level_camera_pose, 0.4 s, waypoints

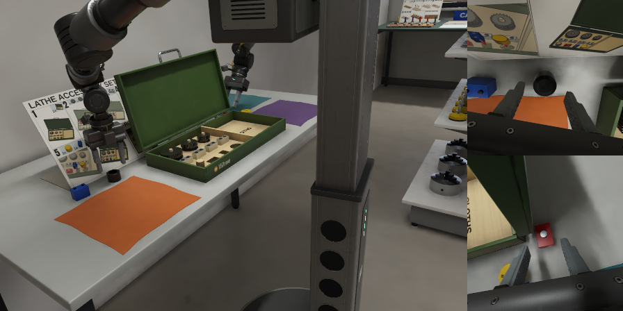R -53 468 1592, -38 82 -43, -76 -1 65, 50. L -415 472 1044, 0 100 0, 77 0 63, 64. Base. Camera 530, -3 41 91, 100 7 0
R487617648462582457424499565050 L396618511500600500577500563064 B500500500

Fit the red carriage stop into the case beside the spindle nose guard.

R483625643463582456424500565050 L396628511500600500577500563064
